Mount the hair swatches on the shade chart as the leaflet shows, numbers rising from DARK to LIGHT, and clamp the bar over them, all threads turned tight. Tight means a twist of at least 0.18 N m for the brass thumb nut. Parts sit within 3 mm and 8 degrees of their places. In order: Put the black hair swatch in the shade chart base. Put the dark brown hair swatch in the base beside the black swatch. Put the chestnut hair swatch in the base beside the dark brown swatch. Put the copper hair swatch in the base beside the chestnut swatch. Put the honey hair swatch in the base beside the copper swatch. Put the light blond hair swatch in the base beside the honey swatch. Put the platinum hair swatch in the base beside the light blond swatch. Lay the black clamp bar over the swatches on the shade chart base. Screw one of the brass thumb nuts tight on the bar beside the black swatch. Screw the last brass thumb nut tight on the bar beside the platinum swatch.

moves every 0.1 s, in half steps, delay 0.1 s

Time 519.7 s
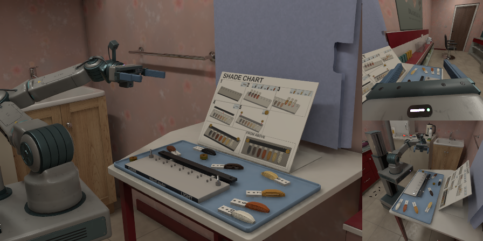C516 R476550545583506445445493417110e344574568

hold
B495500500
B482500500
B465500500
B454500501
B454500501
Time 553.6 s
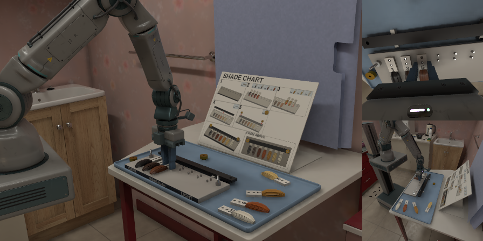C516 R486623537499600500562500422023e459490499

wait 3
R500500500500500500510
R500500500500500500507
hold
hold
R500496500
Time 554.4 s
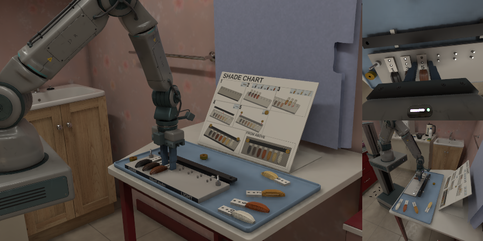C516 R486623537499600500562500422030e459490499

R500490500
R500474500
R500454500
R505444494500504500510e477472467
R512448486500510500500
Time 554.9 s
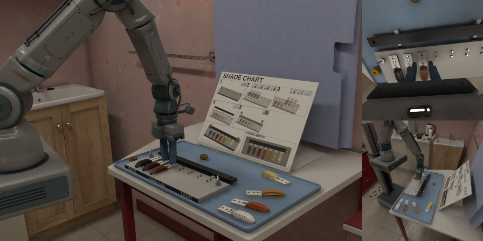C516 R486615537500600500562500421030e455486495

R531466463500522500500
R553484440500538500500
R569496418500552500500
R578500407500558500500
R581500404500560500500
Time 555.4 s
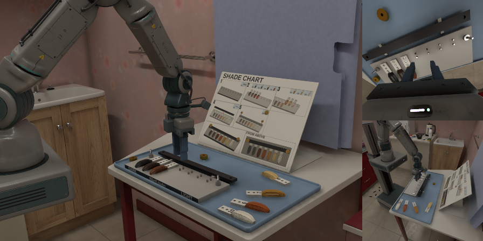C516 R499610521500600500531500405040e455485485

R583500403498562501500
R583502403498562501500
R583500403500562500500
R581504402499562498500
R581512402497562499500
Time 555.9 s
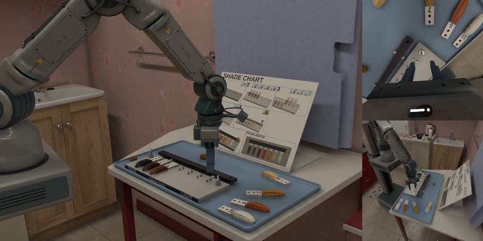C516 R520610496500600501477501403040e460491475

R577526411498556501500
R570540422500550500500
R551542440499538498500
R527530466499522498500
R509514489
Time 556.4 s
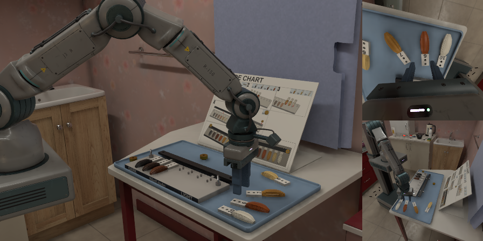C516 R535619478500600500442500419040e468504470

hold
R500502500
hold
hold
hold
hold
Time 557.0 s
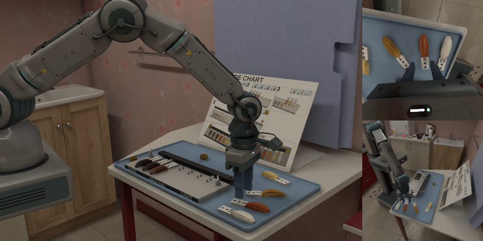C516 R535619478500600500441500419040e468504470

hold
R496510493498502501500
R494522487
R495532491
R499532496
R500524500
R500516500
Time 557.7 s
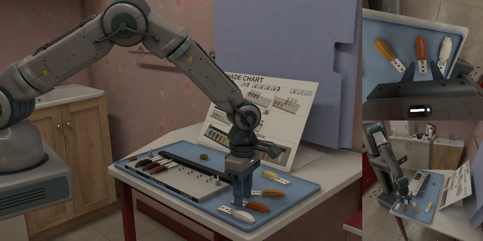C516 R534625476500600499441499419040e470508469

hold
hold
R500500500
R500500500500500500476
hold
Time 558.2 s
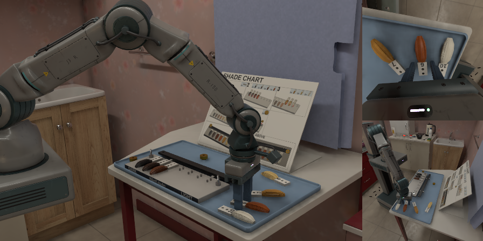C516 R534627476500600499441500419036e471508469

hold
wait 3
R500492500500500500490
R499482503500502500500
R492462509500508500500
R482444522500520500500
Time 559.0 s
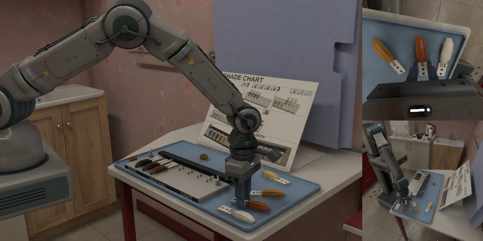C516 R534625476500600499440500420023e469506470

R461432550500548500500
R439436575499574503500
R424454594499592503500e454428594
R417476603499600503500e454440602
R413492606498606501500
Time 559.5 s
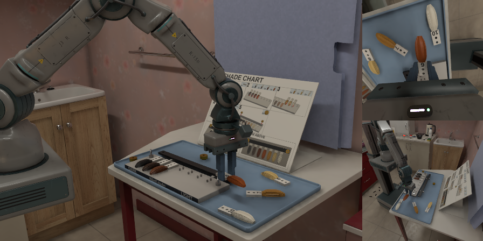C516 R521611493500600500407500464023e458488487

R413498606496606501500
R415506606498606501500
R417516603498604501500
R426530592498594501500
R438540578498578501500
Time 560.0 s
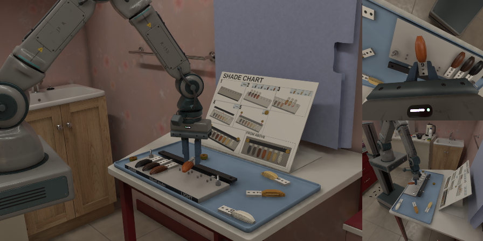C516 R500612520500600500415501552023e447483512

R461536550501550502500
R480524523501526502500
R495510506
hold
hold
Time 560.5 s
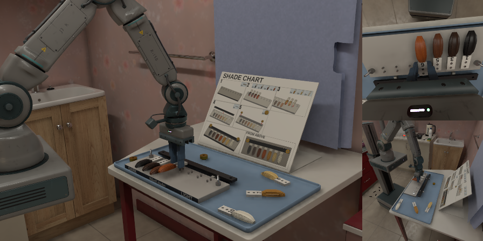C516 R492619530500600500435500576023e447486520

hold
hold
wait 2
R497504499500502500500
R497510499500504500500
R497514499
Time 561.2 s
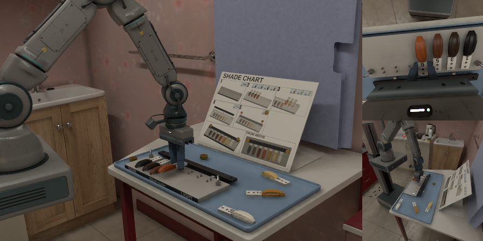C516 R492620529499600500436500577023e447486520

R500516500
R500514500
R500512500
hold
hold
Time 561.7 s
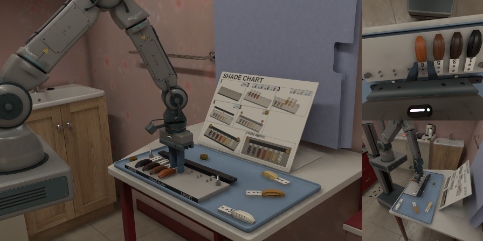C516 R492623529500600500437500577023e449488520

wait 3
R500500500500500500510
R500500500500500500507
hold
hold
R500496500
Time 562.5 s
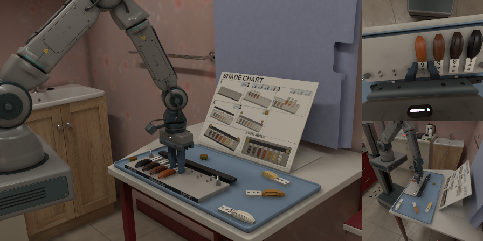C516 R492623529500600500437500577030e449488520

R500490500
R500474500
R500454500
R505442496500494500510
R514448490500484500500
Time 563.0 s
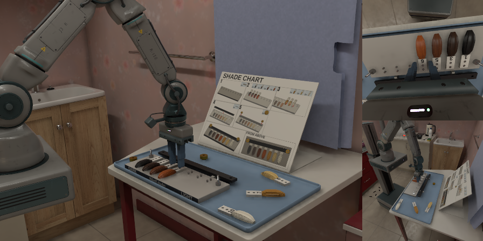C516 R492615529500600500436500576037e444483518

R534466475500460500500
R558484459502432499500
R577496445502410499500
R586500438502398499500
R589500437502392499500e554532431
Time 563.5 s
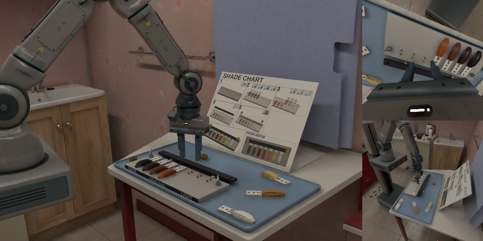C516 R507610518500600500403500526040e452484505

R591502436502390499500
R591502436502390499500
R589500435502390499500
R589504435502390499500
R589512437503390497500
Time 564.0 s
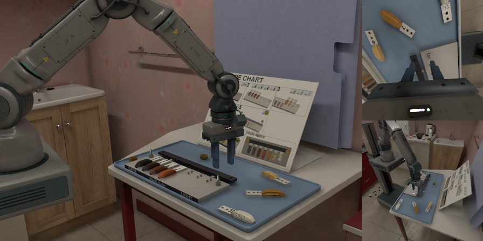C516 R530610501500600499424499435040e464496486

R584526441503398497500
R576540447501410497500
R555544462502434499500
R531532480500462500500
R510516493499484498500
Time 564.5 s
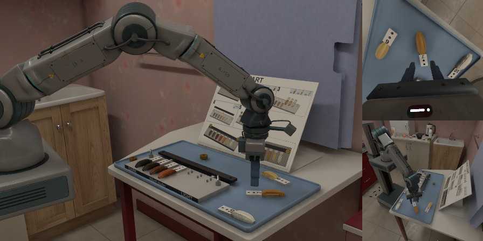C516 R546619489499600500481500402040e474513474

R502504499499494498500
hold
R500500500
hold
hold
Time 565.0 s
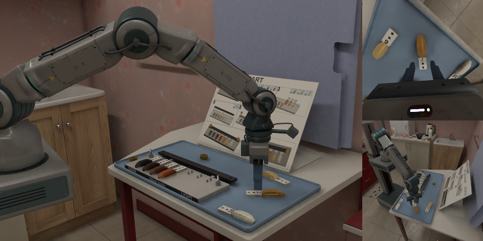C516 R546619489500600500483500401040e474514474

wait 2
R500512500500502500500
R499524498
R499532498
R502530499
R500524500
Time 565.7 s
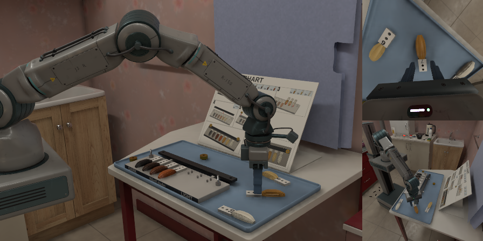C516 R546624489500600500482500402040e475517474

R500516500
hold
hold
hold
R500500500500500500476
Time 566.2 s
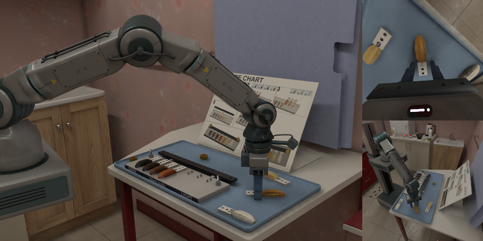C516 R547627489500600500482500402040e476518474

hold
hold
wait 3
R500494500500500500490
R499482503500502500500
R494460506500510500500
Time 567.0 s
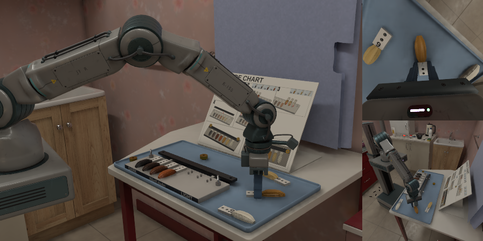C516 R547626489500600500482500402023e476517474

R483442512500522500500
R463432524500548500500
R444436536499576503500
R429454547499596503500
R422476551499606503500e456430568
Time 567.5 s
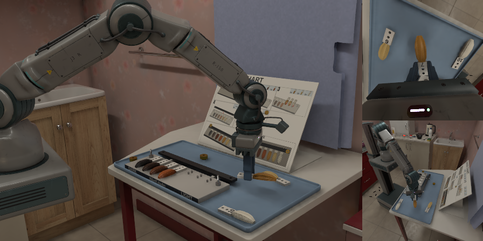C516 R538612495500600500445500417023e467500480

R418492553499610503500e458442574
R420496554498610501500
R420500552496610501500
R420502552499610503500
R420506552499610503500
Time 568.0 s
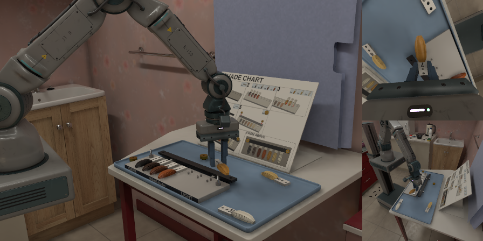C516 R518610509501600500400500497023e456488499

R421514549499608503500
R429528547498598501500
R441540539498582501500
R463536524498552501500
R482524510501526502500
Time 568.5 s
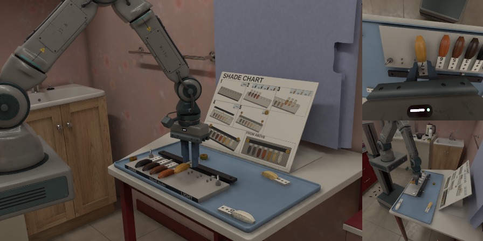C516 R500616521500600500431500572023e450486514

R492510502
R498502501500502500500
hold
hold
hold
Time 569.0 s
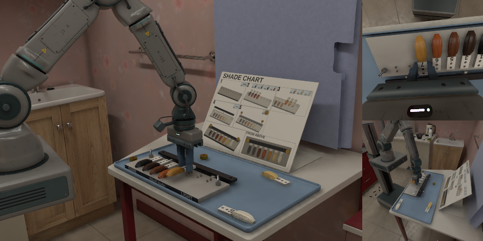C516 R499619522500600500436500577023e450487514

hold
hold
R500506500
R499512498500502500500
R499516498
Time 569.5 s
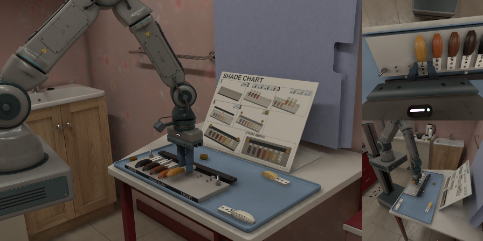C516 R499620521500600500436500577023e451487514

R499516498
R500514500
R500512500
hold
hold
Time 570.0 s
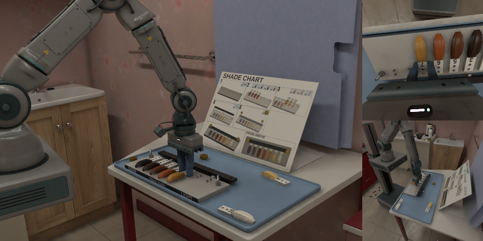C516 R499623521500600500436500577023e453489515

hold
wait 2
R500500500500500500510
R500500500500500500507
hold
hold
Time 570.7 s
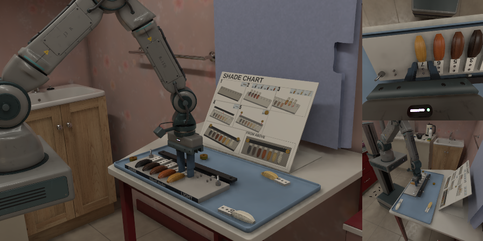C516 R499623521500600500436500577030e453489515

R500496500
R500490500
R500476500
R500460500
R506456500499496503510
R518466497497490503500
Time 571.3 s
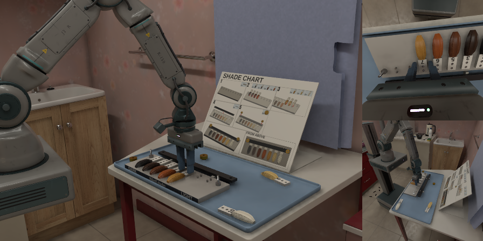C516 R499617521500600500436500577032e449485514

R543484491492476509500
R573494486485458513500
R597500483480442517500
R609502481476434516500
R612502478473432515500
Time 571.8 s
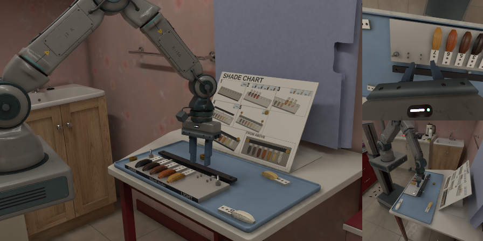C516 R515613518492599487415500552040e459497516

R614502477469432509500e547590531
R614502477468432506500
R615502479469432501500
R614502477468432497500
R614504477469432493500
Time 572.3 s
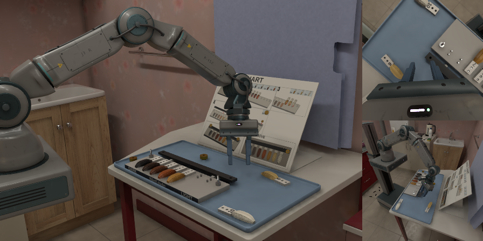C516 R544613512502590457400499495040e469519522

R609508481472436490500
R597516481476442489500
R571520486482456491500
R540518494491474492500
R518512499496490495500
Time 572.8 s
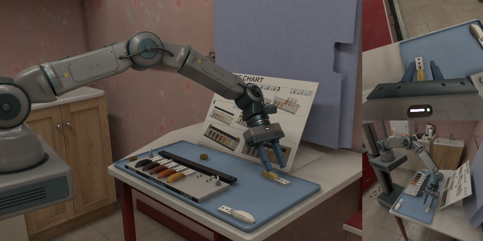C516 R567616508530579446413499450040e472531523

hold
hold
hold
hold
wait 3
R499510498
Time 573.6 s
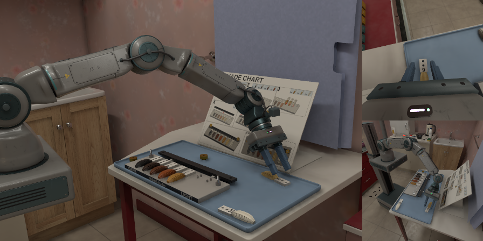C516 R568618508533578446414500448040e472532524

R499522498
R499530498
R500528500
R500522500
R500516500
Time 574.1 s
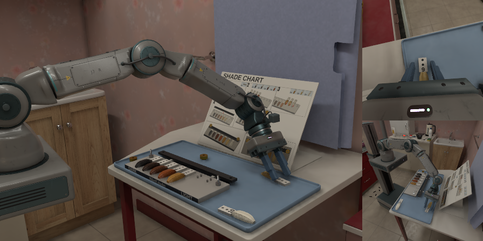C516 R568623508533578446414500448040e473536524

hold
hold
R500500500500500500476
hold
hold
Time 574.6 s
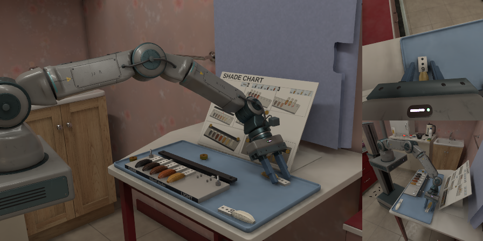C516 R568625508532578446414500448023e473537524

hold
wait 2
R500492500500498500490
R498482501
R492462500502494499500
R482448501500486500500
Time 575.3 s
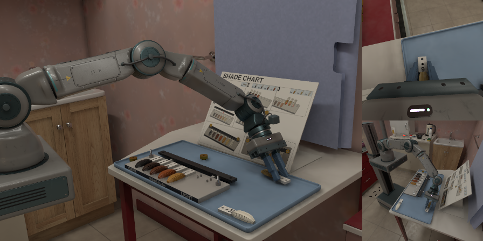C516 R567621508534578447415500447023e472533524

R463446503500470500500
R442460508500454500500
R423478509500440500500
R415492509500432500500
R411502509500430500500
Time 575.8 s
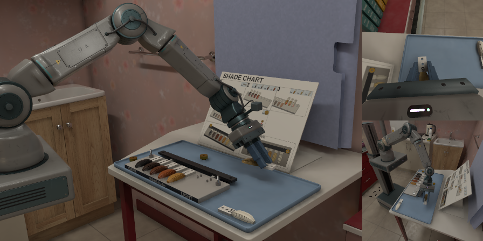C516 R553613510553577465445500417023e458506530

R409504509501430502500
R409502509501430502500e419522611
R411498511500430500500e434534592
R417494509501430497500e460528554
R417496509501428497500
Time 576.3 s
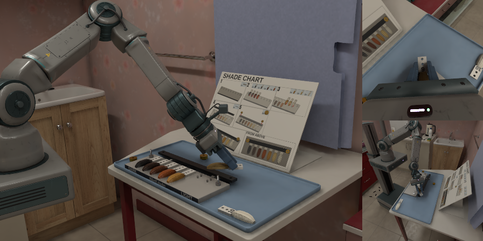C516 R530613513563578502504500400023e440509552

R416500511502428499500
R416504511500430500500
R424512511501436502500
R434520510503444501500
R458522507503462501500
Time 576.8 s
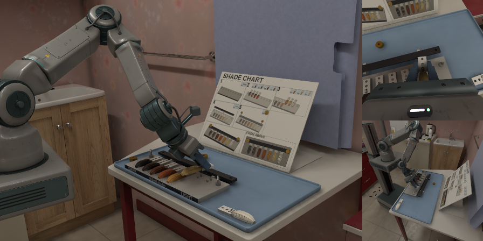C516 R509615515552578536558500418023e443512551

R480518502500480500500
R492510502
R498504501
hold
hold
hold
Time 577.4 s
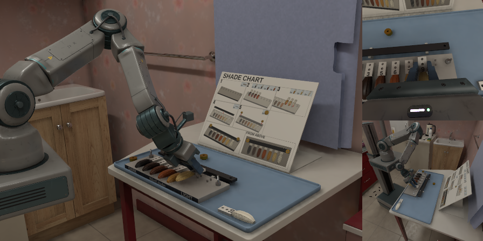C516 R506617515548578540565500424023e445514550

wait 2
R498506501
R496514501500502500500
R498518501
R499518498
R499514498
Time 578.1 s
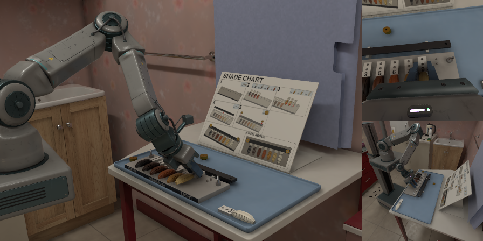C516 R506620516549578540564500423023e446516551

R500512500
hold
hold
hold
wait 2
R500500500500500500510
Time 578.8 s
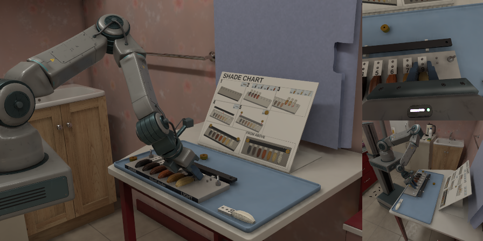C516 R506622516549578540564500423023e447518551

R500500500500500500509
hold
hold
R500496500
R500490500
R500478500
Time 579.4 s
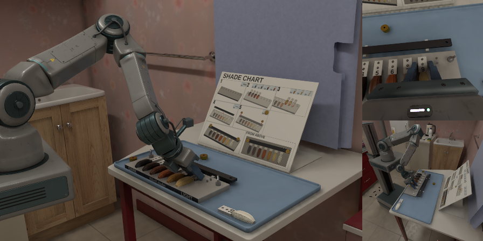C516 R506621516549578540564500423032e447517551

R500464500
R501462496502504499500
R504474486502510499500
R512488471500526500500
R522496449500544500500e495498504
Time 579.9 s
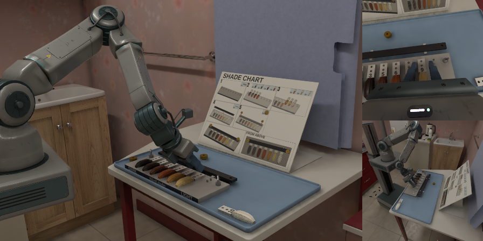C516 R507614513552577536557500418032e444511550

R529498432500560500500
R532500421499568498500
R533500419499570498500
R532500419499572498500
R533500419499572498500
